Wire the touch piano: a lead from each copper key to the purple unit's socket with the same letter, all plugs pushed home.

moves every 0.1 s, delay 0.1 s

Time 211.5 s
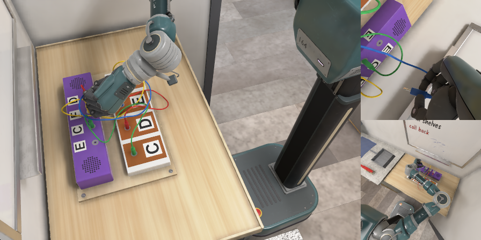C555 R442654376415540535476530408001t518535606i519556608m507545563r490543556l478542551e490611461

R494525471477498502500
R494535479481498501500e503533495
R495541490487499501500e505532499
R497542501e506528503
R498536509t500507497i501493497e506522506
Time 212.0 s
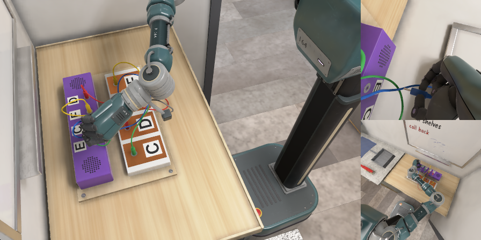C555 R438671364414548519477497403001t518535606i519556608m507545562r490543556l478542551e491628458

R498527512t500504498i501495498e505514509
R498517509t500503499i501496499m500500501e503507507
R500507505i501496498m500499502r500500501l501499501
Rr500499501
hold
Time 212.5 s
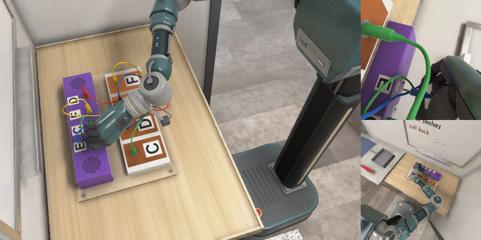C555 R437681369414547519477497403001t518534606i519556609m507545564r490543557l478541552e493635461

R501499499
R501498499500498500500
R501496499500496500500
R502495500500494500500
R502494500500492500500
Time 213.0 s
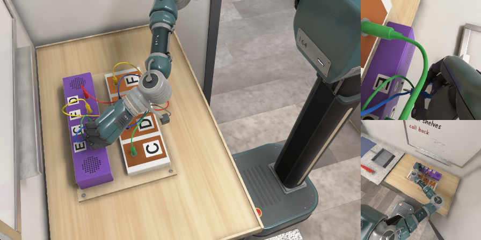C555 R437680368413547514482497402001t518534606i519556609m507544564r490542557l479541552e494633463

R501494500500491500500
R501495500500493500500
R501497500500495500500
hold
hold
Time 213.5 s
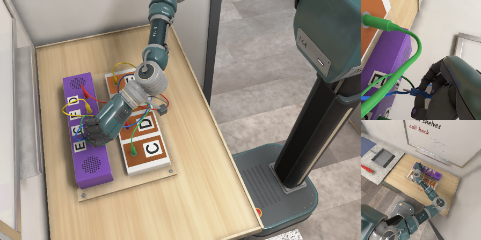C555 R437678368412548505493497400001t518534606i519556609m507544564r490542557l479541552e494631467

hold
R502502499499500500500
R502506499498500499500
R501509500498500499500
R501509500498500499500
R501507500
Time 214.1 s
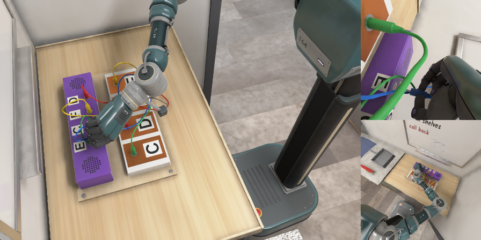C555 R437681368413549503493495400001t518534606i519556609m507544564r490542557l479541552e495634468

R501505500
R502504499
R502504499
R501503499
R501502499
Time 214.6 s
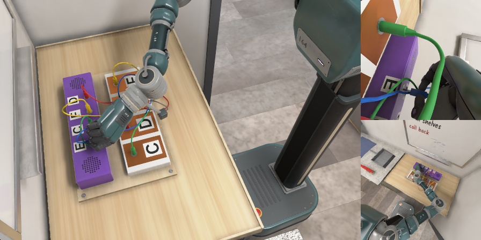C555 R437684368413549503493494400001t518534606i519556609m507544564r490542557l479541552e495636468

hold
hold
hold
R501500500
R501501500
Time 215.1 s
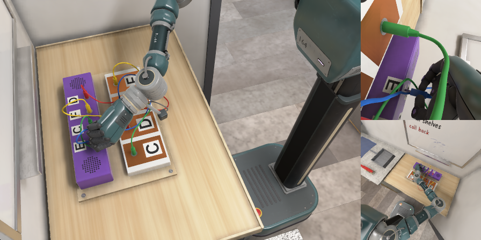C555 R437685368413549503493494400001t517534606i519556609m507544564r490542557l479541552e495636467

R501501501
hold
Rt501504498i501495497
Rt501505498i501494497
Rt501506497m500501499r499501499l500501499
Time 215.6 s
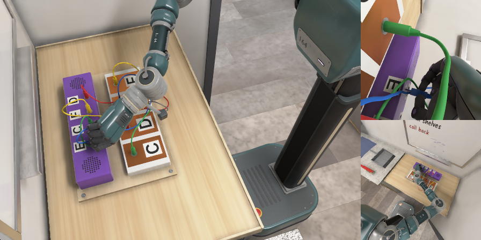C555 R437685368413549503493494400001t518534606i519556608m507544564r490542557l479541552e495636468

Rt502512494i502489493m499500500r499500500l500501500
R501501500t503520488i504482487m500500501l500500501
R502502500t504525484i505477482m500500501l500499500
R502504500m500500499r500501499l500500499
R503506500t504525483e500501499
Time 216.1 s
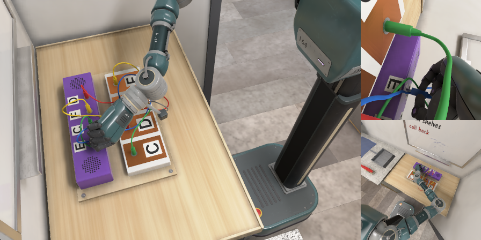C555 R437685369413549503493494400000t518535606i519556609m506545564r489542557l478541552e496637468

R503508500i506476481
R502508500m500501499
R502509500500500499500
R503511500
R503512500
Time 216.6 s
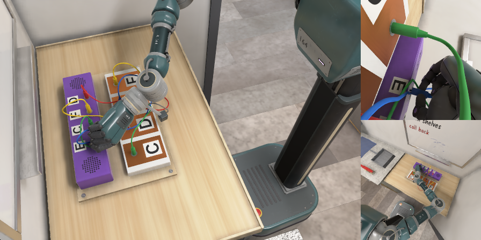C555 R437687369413549503493493400000t516536606i518556609m506545563r490543556l478542551e496637467

R503512501
R503514502
R503514502
hold
Ri507474479r500500499
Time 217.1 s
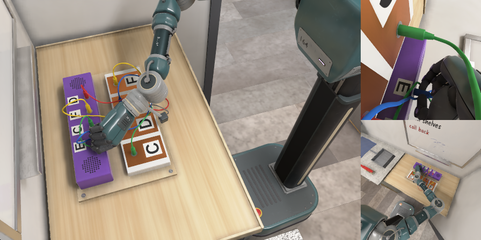C555 R437688369413549503493493400000t514537606i518557610m506545563r490543556l478542551e496639467

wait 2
R502505501t506521485i506476481m500499501r500500501
R502501500t505511493i503487490m500499505r500498503l501499503
R501500500t503498500i500502497m500500506r500498505l501498507
R502500500t503492502i499508498m500499508r500498508l500498505
R503499500t503491503i499509499m500498505
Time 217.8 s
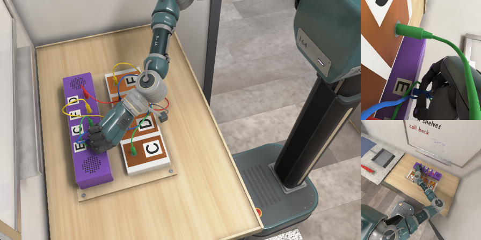C555 R437689369413550503493494400003t517534606i518560607m506544569r490540562l478540557e496638467

R504496500t501493501i499507500m500499504r500500504l500500502
R509491499t500498499i500502500m500500502r500500502
R515486498m500501502l501500502
R517476498
R517467499501500499500t499497500i499503500e496479506
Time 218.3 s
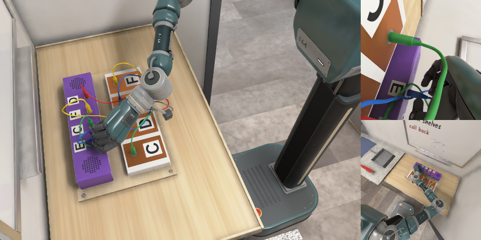C555 R441685369413550503493494400011t518528606i518566607m506543574r490540566l478539559e496637469

R517459503501500497500t499491500i499509500e495469507
R517455508502500495500t498488503i498513503e497465512
R521456514502501494500t497486507i498513507
R527461519502500493500t498491506
R533472525502500493500
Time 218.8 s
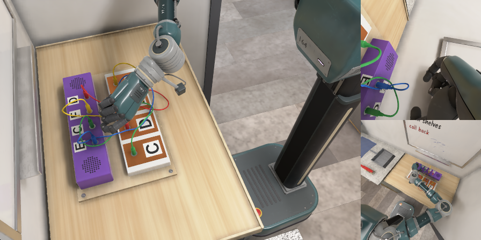C555 R453661374418557504493497400036t515513612i515582614m506544574r490540566l479539559e495619477

R537482528502500494500
R536489527502500495500
R532492523502501496500e511490522
R525495517502501497500
R517497512501500497500
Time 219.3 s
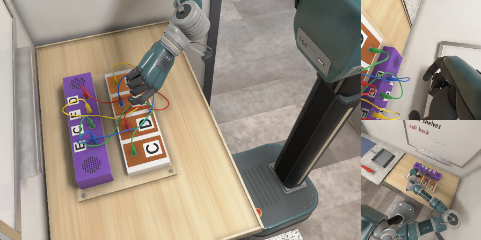C555 R470655388423563507492501400037t515511613i515583614m506544574r490540566l479539559e501614489

R509498506
hold
hold
hold
hold
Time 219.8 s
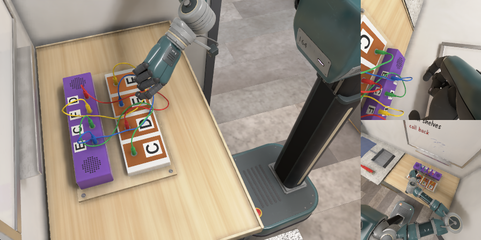C555 R472655389424565506493501400037t515511613i515583614m506544574r490540566l479539559e502613491

hold
hold
hold
hold
hold
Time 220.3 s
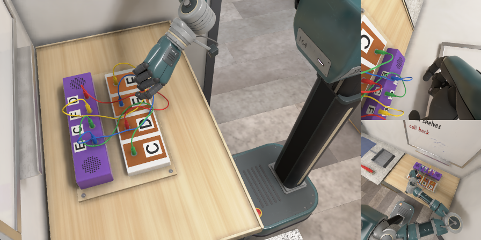C555 R472655389424565506492501400037t515511613i515583614m506544574r490540566l479539559e502613491

hold
hold
hold
hold
hold
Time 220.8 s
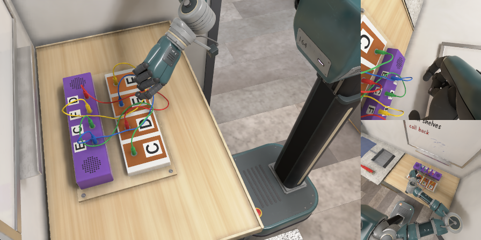C555 R472655389424565506492501400037t515511613i515583614m506544574r490540566l479539559e502613491

done
